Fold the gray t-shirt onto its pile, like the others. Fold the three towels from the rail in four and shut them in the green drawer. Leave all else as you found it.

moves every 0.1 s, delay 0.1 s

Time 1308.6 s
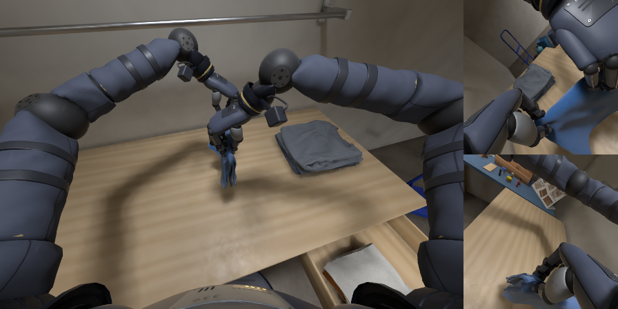C549 R493577319500600499400500501006t512529625i521550626m505550627r487548622l472549609e594538304 L493577359499600500400499500005t519467625i522447626m504447625r487453622l473451609e412545311 E500549

L501499500 B500500427
Lt500464484 B500500423
B500500421
L501500499 B500500419
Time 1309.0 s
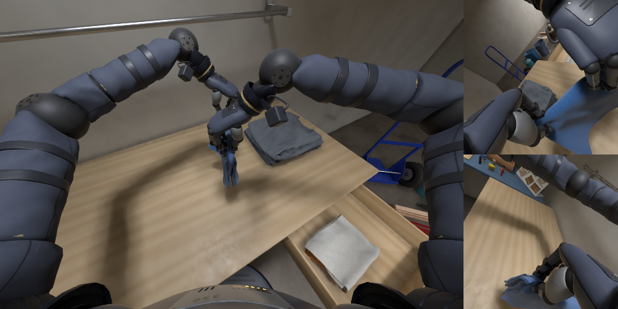C549 R493577319500600499400500501006t511529625i521550625m505550627r487548622l472549609e594538304 L493577359499600500400499500004t520466625i522447626m504447625r487453622l473451609e412545311 E500549

Li497523489 B500500417
B500500416
Rt508537485 Li497524489 B500500416
B500500416
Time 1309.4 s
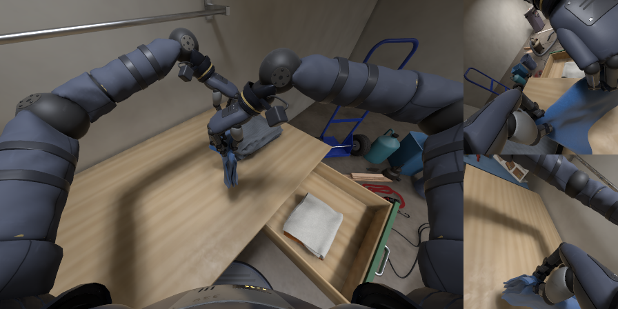C549 R493577319500600499400500501006t511529624i521549625m505551627r487548623l472549609e594538304 L493577359499600500400499500004t521465625i521446627m504447625r487453622l473451609e412545311 E500549

B500500417
Lm500508496 B500500418
B500500420
B500500423
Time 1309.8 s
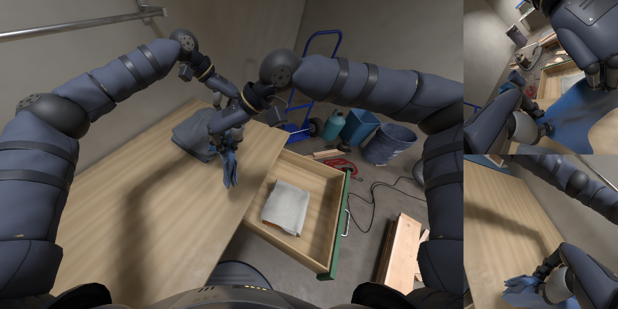C549 R493577319500600499400500501006t510529624i521549625m505551627r487549623l472549609e594538304 L493577359499600500400499500003t522465625i521446627m504448624r487453622l473451609e412545311 E500549

B500500427
Lt497465484 B500500430
B500500434
B500500439
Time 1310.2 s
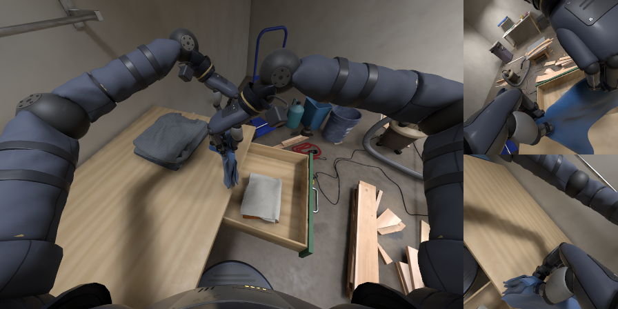C549 R493577319500600499400500501005t509529624i521548625m505551627r487549623l472549609e594538304 L493577359499600500400499500002t523465625i521446627m503449624r487453622l473451609e412545311 E500549

B500500445
B500500450
L498499500 B500500456
B500500462
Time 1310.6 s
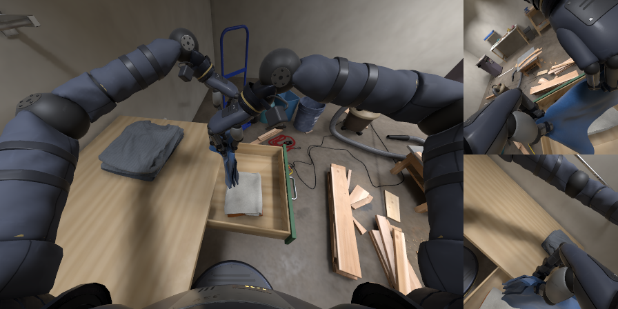C549 R493577319500600499400500501005t508529624i521548625m505551627r487549623l472549609e593538304 L493577359499600500400499500002t524464625i521446627m503449624r487453622l473451609e412545311 E500549

B500500469
R499500500 L499500499 B500500476
B500500483
R498500500 L498500500 B500500489
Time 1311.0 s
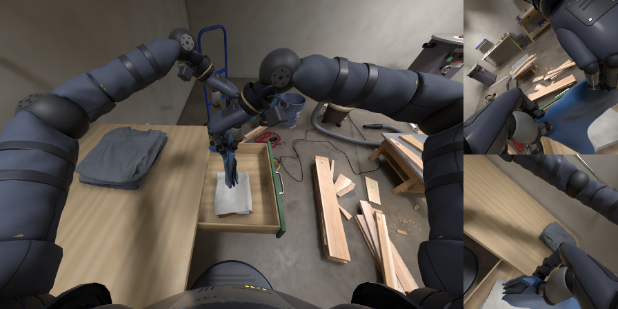C549 R493577319500600499400500501005t508529624i521548625m505551627r487549623l472549609e593538304 L493577359499600500400499500001t524464625i521446627m503449624r487453622l473451609e412545311 E500549

hold
hold
Rr502494497 B500500500
hold
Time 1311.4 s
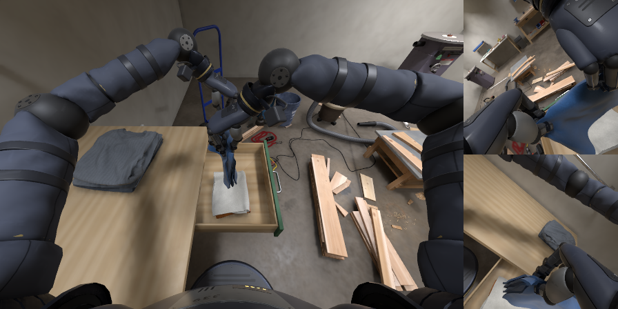C549 R492577319500600499400500501005t508529624i521548625m505551627r487549623l472549609e593538304 L492577359499600500400499500001t524464625i521446627m503450624r487453622l473451609e412546311 E500549

hold
hold
hold
hold
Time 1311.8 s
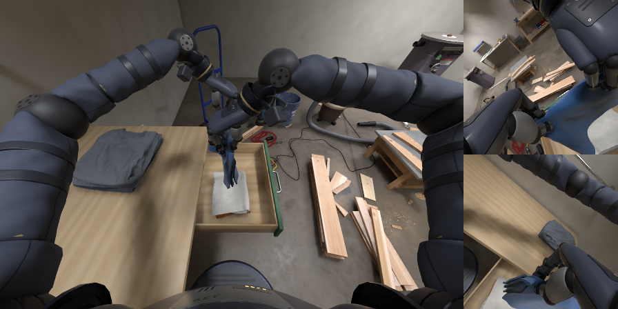C549 R492577319500600499400500501005t508529624i521548625m505551627r488548622l472549609e593538304 L492577359499600500400499500001t524464625i521446627m503450624r487453622l473451609e412546311 E500549

hold
hold
hold
hold
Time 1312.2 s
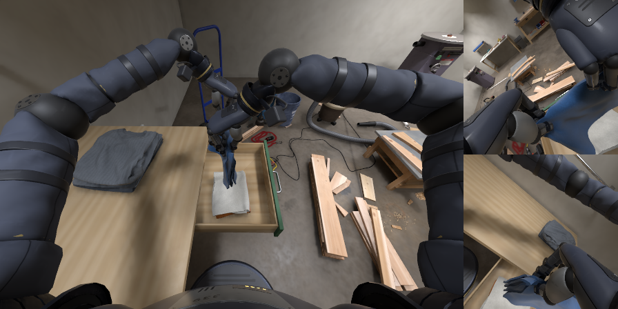C549 R492577319500600499400500501005t508529624i521548625m505551627r488548622l472549609e593538304 L492577359499600500400499500001t524464625i521446627m503450624r487453622l473451609e412546311 E500549

hold
hold
hold
hold
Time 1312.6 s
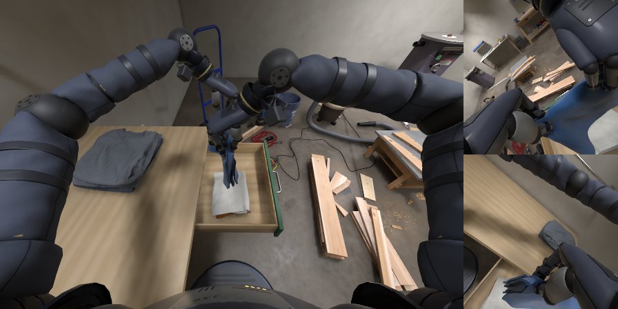C549 R492577319500600499400500501005t508529624i521548625m505551627r488548622l472549609e593538304 L492577359499600500400499500001t524464625i521446627m503450624r487453622l473451609e412546311 E500549

hold
R500506500 L500506500
R500513500 L500513500
R500516500 L500517500
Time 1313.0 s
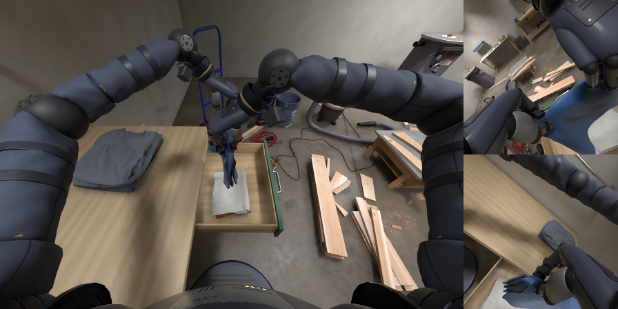C549 R492578319500600499400500501005t508529624i521548625m505551627r488548622l472549609e593538304 L492578359499600500400499500001t524464625i521446627m503450624r487453622l473451609e412546311 E500549

R500516500 L500516500
R500517499500501500500 L499516500500501500500
R499517499 L499517500
R499517500 L499517500
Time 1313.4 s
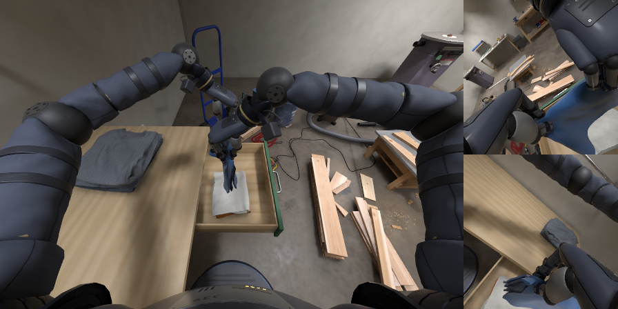C549 R492586319500600499400500501005t508529624i521548625m505551627r488548622l472549609e594542305 L492586359499600499400499501001t524464625i521446627m503450624r487453622l473451609e411550311 E500549

R499518500 L500518500
R499518500e499506501 L499518500
R499518500e499506501 L499518500
R498517500501501500500e499505501 L499517499501501500500
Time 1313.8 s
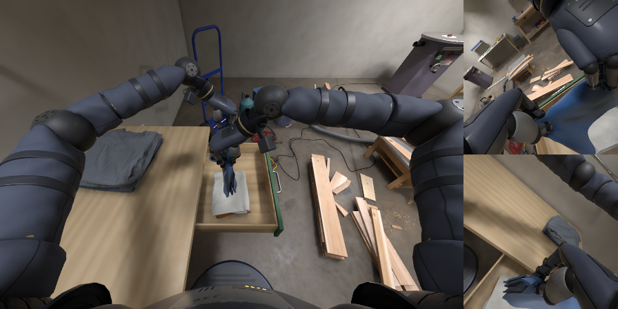C549 R492593319500600499400500501005t508529624i521548625m505551627r488548622l472549609e594546305 L492594359499600499400499501001t524464625i521446627m503450624r487453622l473451609e410554311 E500549

R498517499 L499517499e498506499
R498517499 L499518500e499507499
R498517500 L498517500e500507500
R497517500 L498517500500501500500e498508498
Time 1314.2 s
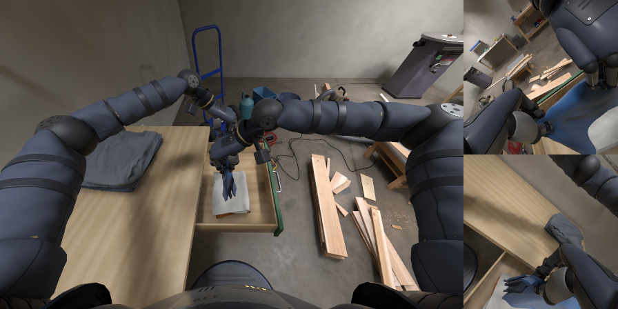C549 R491601319501600500400501502005t508529624i521548625m505551627r488548622l472549609e593549306 L492601359499600500400499502001t524464625i521446627m503450624r487453622l473451609e410558311 E500549

R497517500500501500500 L498517500e498508498
R497516500 L497516500
R497515500 L497515500
R497515500 L497514500
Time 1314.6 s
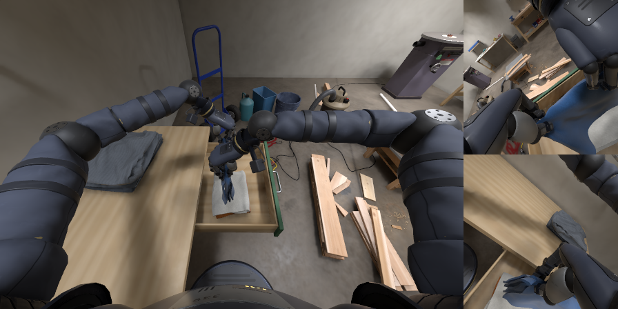C549 R490608319501600500400501503005t508529624i521548625m505551627r488548622l472549609e592552307 L491609359499600500400499503001t524464625i521446627m503450624r487453622l473451609e409561310 E500549

R496514500500501501500 L497513500500501499500
R495513500 L497513500
R495512500501501500500 L496513500
R495511500 L496511500
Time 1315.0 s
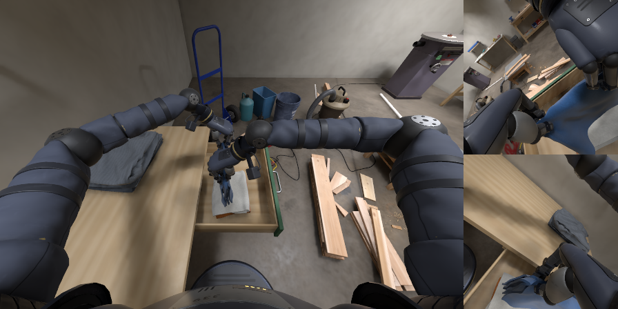C549 R488615319500600499400500503005t508529624i521548625m505551627r488548622l472549609e590556307 L489615359500600500400500504001t524464625i521446627m503450624r487453622l473451609e408565309 E500549

R493510500 L494510500500501501500
R488508500500500502500 L489508500500501502500
R482507500500500503500 L483507501500500502500
R477506500500501503500 L477507501500500503500
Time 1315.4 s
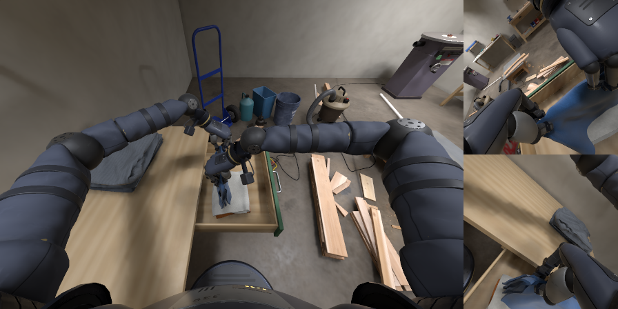C549 R484619319499600500400499504005t508529624i521548625m505551627r488548623l472549609e587559309 L486619360499600500400499504001t524464625i521446627m503450624r487453622l473451609e407567308 E500549

R474506500500500503500e480505507 L474506500500500503500e487497494
R478506501500500503500 L478506500500500503500e489495495
R484507501501500503500 L484506501500500503500e493498496
R496509500501500503500 L495508500500500503500
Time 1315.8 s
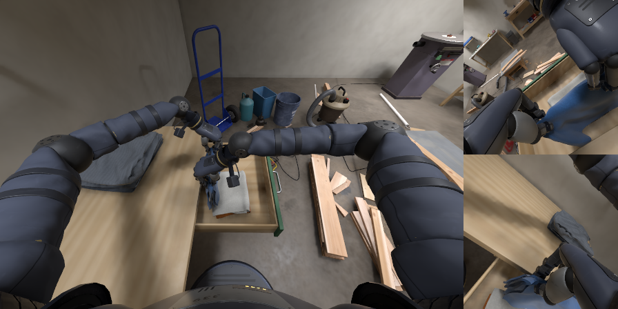C549 R474622320495600500400495504005t508529624i521548625m505551628r488549623l472549609e579562311 L476622360495600500400495504001t524464625i521446627m503450624r487453622l473451609e403567306 E500549

R506510499500501504500 L506509500501500504500
R515511499500501504500m500486492 L515511499501500504500
R520511499500500504500 L520512499500500504500
R521512499500500504500 L520513499500500504500
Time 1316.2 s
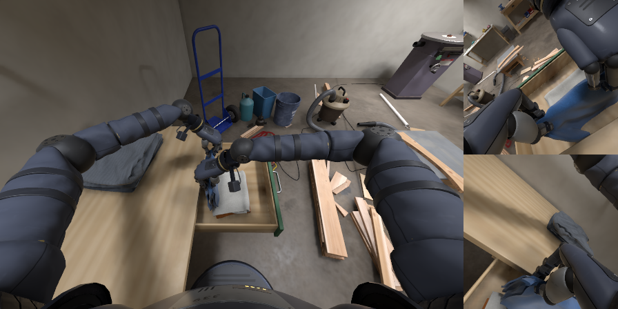C549 R475627320490599501401490504005t508530624i521548625m505552628r488549623l472549609e582566310 L477627360490599501401490504001t524464625i521446627m503450624r487453622l473451609e405567307 E500549

R519513499500500504500 L519513499500500504500t496465483
R517513499500500503500 L517513499500500504500
R515513499500500503500 L516513499500501503500
R514513500500500503500 L515513500501500502500
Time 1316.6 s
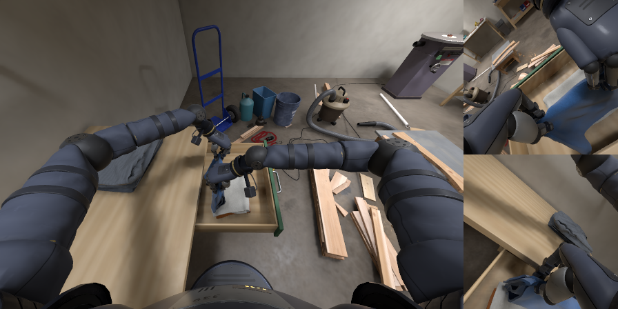C549 R483632319485599501401485504005t508530624i521548625m505552628r488549623l472549609e591570305 L485632360484599500401484504001t524464625i521446627m503450624r487453622l473451609e413569310 E500549

R514514499500500503500 L514513499501500503500
R514513499500500503500 L513513499501500503500
R514513499500500503500 L514513499500500503500
R514513500500500503500 L513513500500500503500e517501504
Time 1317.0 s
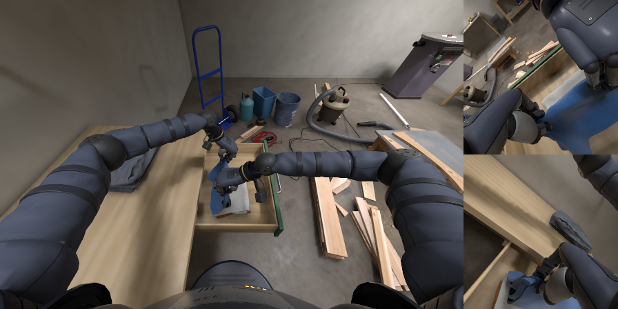C549 R489638319480598501402480504005t508530624i521548625m505552628r488549623l472549609e597574300 L491638359480598501402480504001t524464625i521446627m503450624r487453622l473451609e419571312 E500549

R513513500500500503500e510506491 L513512499500500503500
R512513500500500503500 L512512500501500503500
R512513499500500503500 L512513499
R512512499 L511513499500500502500
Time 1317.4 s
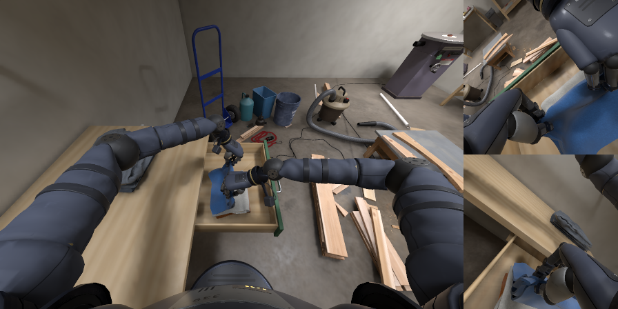C549 R495644319476597501403476504005t508530624i521548625m505552628r488549623l472549609e601577296 L497644359476597501403476504001t524464625i521446627m503450624r487453622l473451609e427572313 E500549

R511512499500500502500 L511512499500500503500
R510512499500500503500 L511511500500500503500
R510512499500501503500 L510512500500500502500
R509512500500501502500 L509512499500500502500
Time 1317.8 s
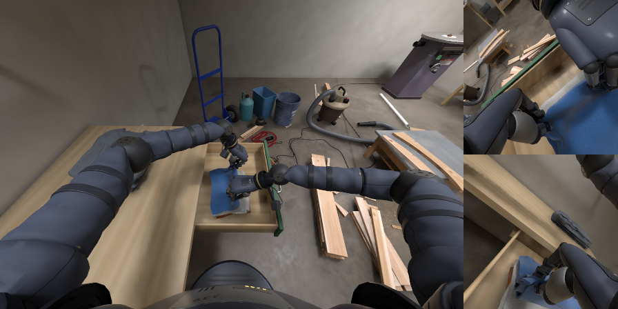C549 R500649319472596501404472504005t508530624i521548625m505552628r488549623l472549609e605582291 L501649359472596501404472504001t524464625i521446627m503450624r487453622l473451609e434575313 E500549

R509512500500500502500 L509511499501500502500
R508511500500500503500 L508511500501500502500
R508511499 L508511499500501502500
R508510499501500502500 L508510499500501502500
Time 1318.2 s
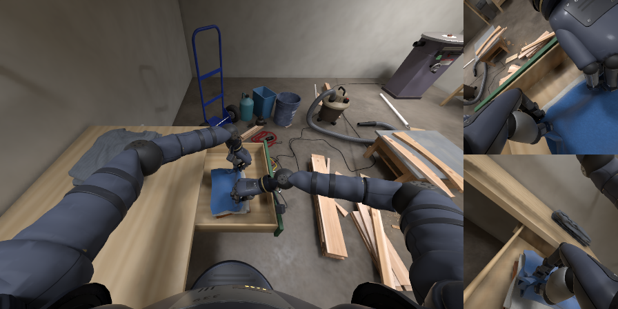C549 R504654319469595501405469504005t508530624i521548625m505552628r488549623l472549609e607587286 L505654359470595501405469503001t524464625i521446627m503450623r487453622l473451609e440578313 E500549

R508510499501500502500 L507510500500500502500
R507510499500500502500 L507509500500500502500
R505509500 L506508500501500502500
R503505500500500501500 L504505500
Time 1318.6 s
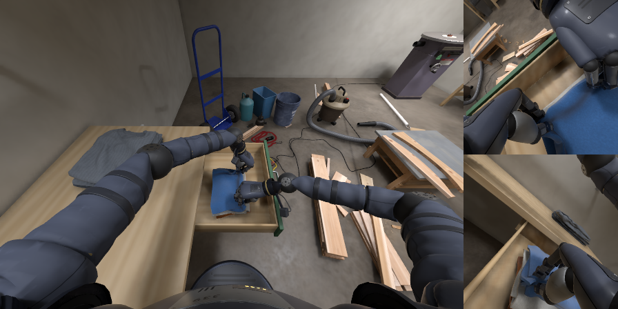C549 R507659318467594502406467504005t508530624i521548625m505552628r488549623l472549609e608591281 L508659359467594501406467504001t524464625i521446627m503450623r487453622l473451609e447580312 E500549

L501502499
L500501500500500500500
hold
L500500500
